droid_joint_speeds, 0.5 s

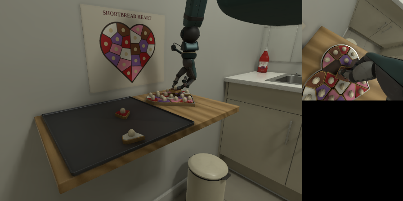R joints 33 59 101 20 80, 479 -230 54, 24 55 -80, -32 -73 -60, 0, tips 47 36 122, 20 45 119, 5 40 64. Torso joints 841. Base. Camera 26 406 234, 68 -68 -30, -71 -71 -1

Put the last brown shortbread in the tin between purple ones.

[0.00, 0.12, -0.06, -0.06, 0.08, 1.00, 0.000, 0.000, 0.000, 0.000, 0.000, 0.000, 0.000, 0.000, 0.000, 0.000, 0.000, 0.000, 0.000]
